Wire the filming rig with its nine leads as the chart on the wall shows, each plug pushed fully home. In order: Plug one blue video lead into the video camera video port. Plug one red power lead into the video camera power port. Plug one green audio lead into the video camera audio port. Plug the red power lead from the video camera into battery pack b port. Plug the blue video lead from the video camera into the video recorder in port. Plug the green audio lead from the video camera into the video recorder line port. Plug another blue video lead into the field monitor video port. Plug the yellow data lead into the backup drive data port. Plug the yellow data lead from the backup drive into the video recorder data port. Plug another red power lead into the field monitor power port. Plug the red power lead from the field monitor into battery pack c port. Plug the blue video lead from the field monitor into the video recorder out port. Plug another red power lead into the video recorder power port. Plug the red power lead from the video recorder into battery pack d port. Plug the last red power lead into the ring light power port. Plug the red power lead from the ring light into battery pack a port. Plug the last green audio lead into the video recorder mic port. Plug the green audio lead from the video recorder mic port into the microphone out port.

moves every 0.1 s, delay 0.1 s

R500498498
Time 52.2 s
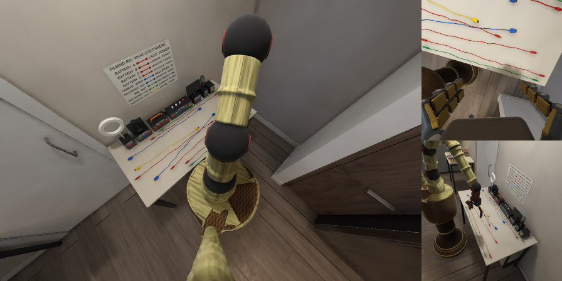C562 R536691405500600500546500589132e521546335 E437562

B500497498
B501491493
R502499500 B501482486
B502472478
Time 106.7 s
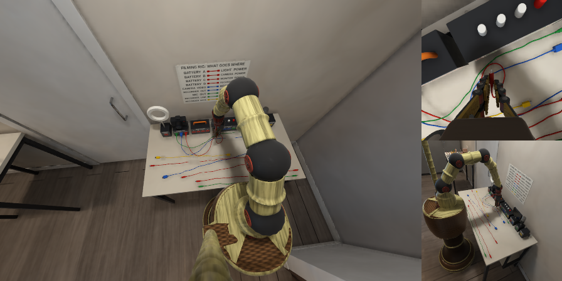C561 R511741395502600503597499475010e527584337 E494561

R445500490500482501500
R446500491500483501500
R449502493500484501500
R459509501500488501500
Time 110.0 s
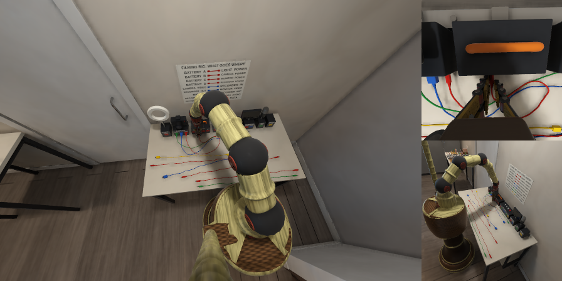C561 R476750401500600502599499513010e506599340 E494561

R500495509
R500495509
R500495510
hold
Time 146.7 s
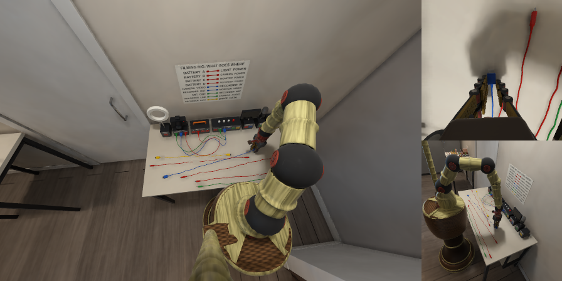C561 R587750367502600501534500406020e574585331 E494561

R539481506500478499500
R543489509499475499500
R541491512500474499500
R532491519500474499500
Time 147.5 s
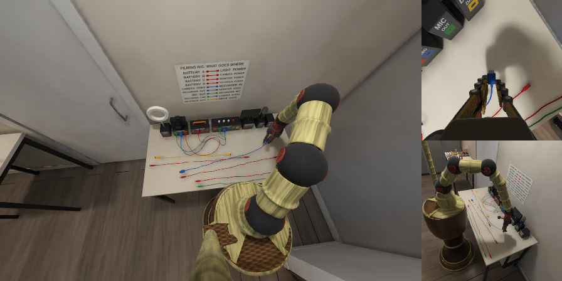C561 R610741383501600501586500450020e585583329 E494561

R480499531501474500500
R473499526501475500500
R469499523501475500500
R466502522501476500500
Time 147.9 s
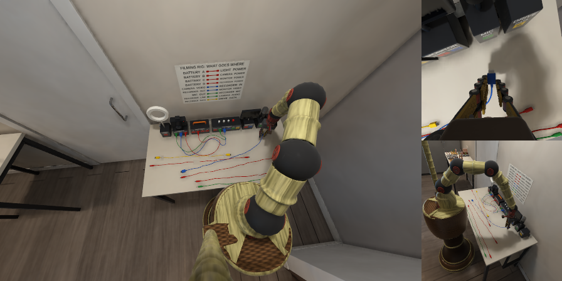C561 R602742395501600502599500485020e580587335 E494561

R467506523501479500500
R473513522501487500500
R481518520501494501500
R488514515
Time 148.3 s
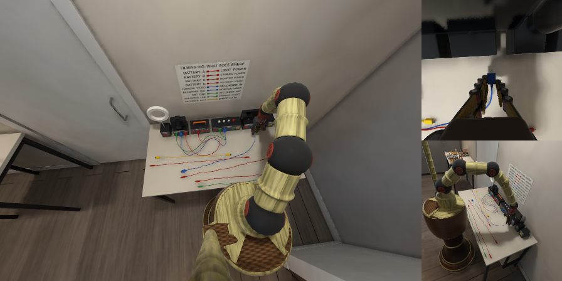C561 R590746405500600503599499510019e573592341 E494561

R494506511
R497500506
R498498503
R499498501
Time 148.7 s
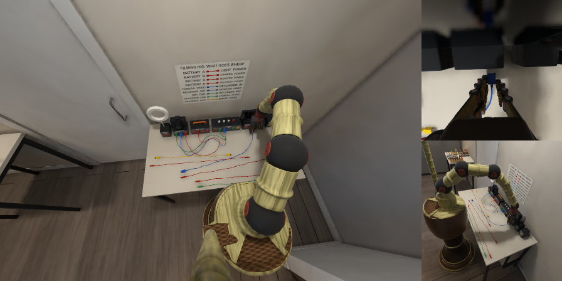C561 R588750410499600503599500511019e571598344 E494561

hold
hold
hold
hold
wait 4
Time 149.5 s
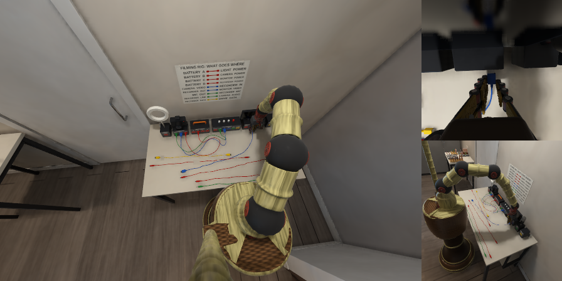C561 R588750410499600503599500511019e571598344 E494561

R499498499
R498498501500499499500
R498498503
R498498505
R499497505
R499497506
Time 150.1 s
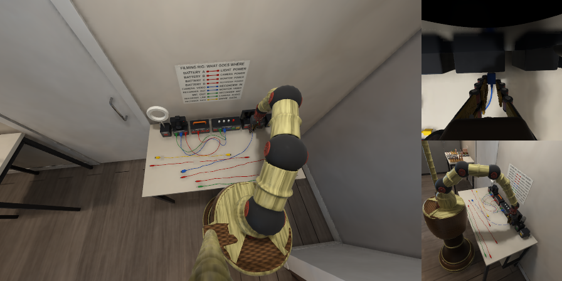C561 R587750412500600503599500512019e571599345 E494561

R499497507
R498496507
R498496508
R498495508
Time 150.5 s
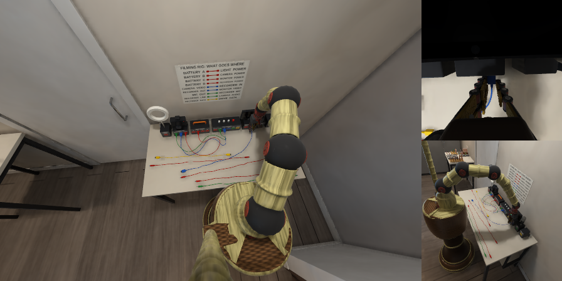C561 R587749414500600502599500512019e570600346 E494561

R499495509
hold
R499495508
hold
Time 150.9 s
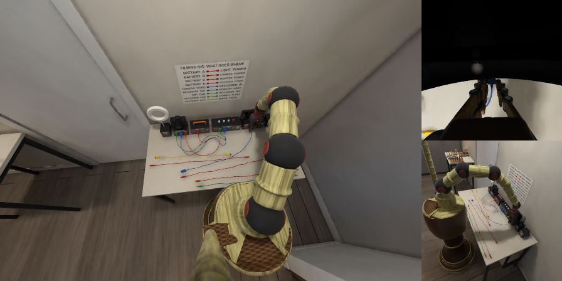C561 R587749415500600501599500512019e570601347 E494561

hold
R499497502502500500510
R499498499502500500508
R499499498
R499498497
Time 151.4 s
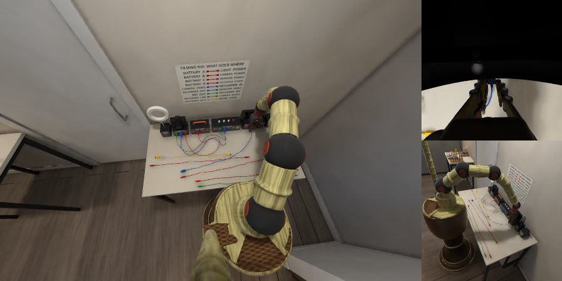C561 R587749415500600502599500512020e570600346 E494561

hold
hold
hold
hold
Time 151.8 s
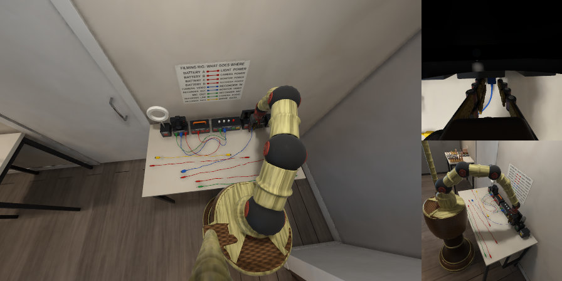C561 R587749414500600503599500512029e571599345 E494561

hold
hold
hold
R500493494
R498486489500502500500
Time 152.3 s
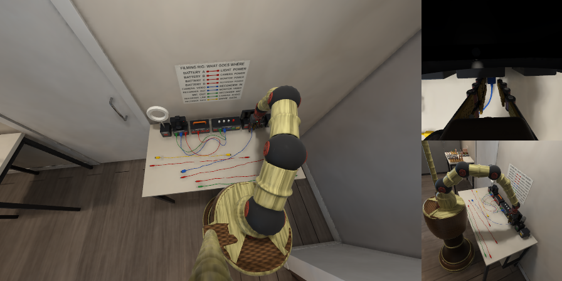C561 R587749414500600503599500512028e571600345 E494561

R491481481500509500500
R482481474500517500500
R475485472500523500500
R471491473500525500500
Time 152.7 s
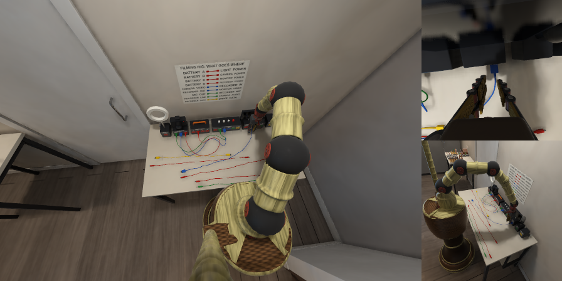C561 R583744407500600503600500499028e568591341 E494561

R471495474499526500500
R471497473499526501500
R472497474500526501500
R472498473500526501500
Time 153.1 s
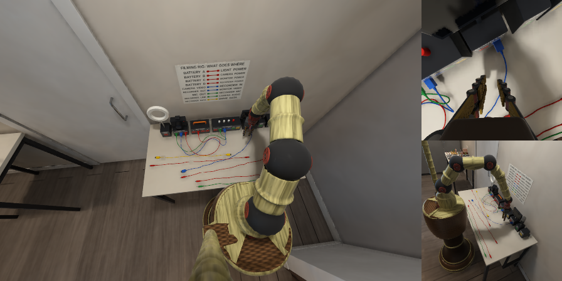C561 R572741396502600503593500462028e562584337 E494561

R472498473499526501500
R471499473499526501500
R471499473500526500500
R472499473500526500500
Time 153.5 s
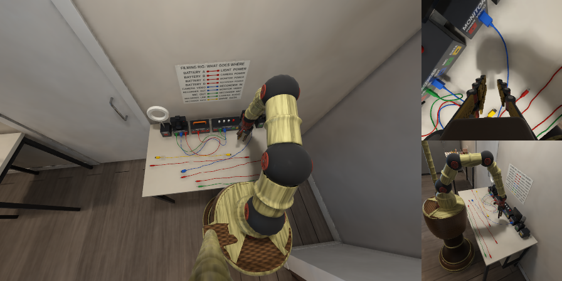C561 R560741385502600502572500430028e554579334 E494561

R472498473500527501500
R472498473500527501500
R472499473499526501500
R472500473499525501500
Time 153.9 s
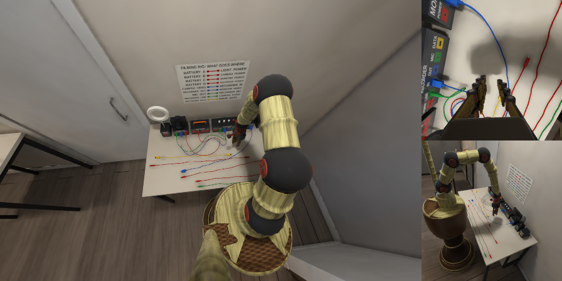C561 R548741374503600501540500408028e547576330 E494561

R472504473500523501500
R473509474500519501500
R479513478500512501500
R486515484
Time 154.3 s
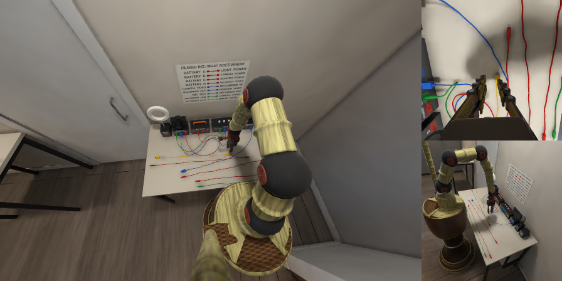C561 R536743363503600500508500400028e539576327 E494561

R494512492
R498507497
hold
hold
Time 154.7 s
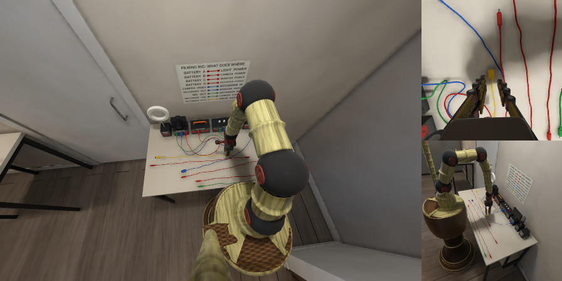C561 R532749360502600500504500400028e536580328 E494561

R501498499500500500497
hold
hold
hold
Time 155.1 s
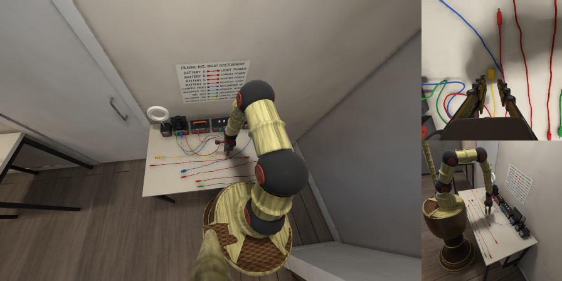C561 R532749359502600500504500400028e536580329 E494561

hold
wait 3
R502499499
R503499499
hold
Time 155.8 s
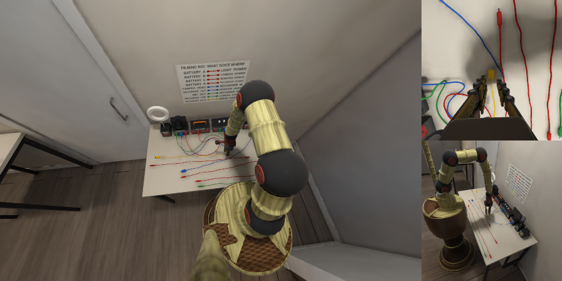C561 R532749359502600500504500400025e536580329 E494561

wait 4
R501498499
hold
hold
hold
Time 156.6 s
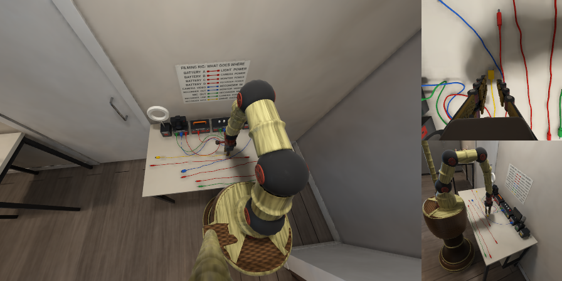C561 R533749359502600500504500400025e536580329 E494561

R501504499
R501509499
R501514499500499500500
R501516500
R501515499
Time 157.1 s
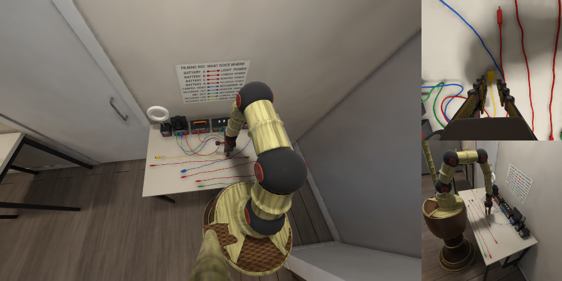C561 R533753360502600500504500400025e536583331 E494561

R501510499
R501504499
R501500499
hold
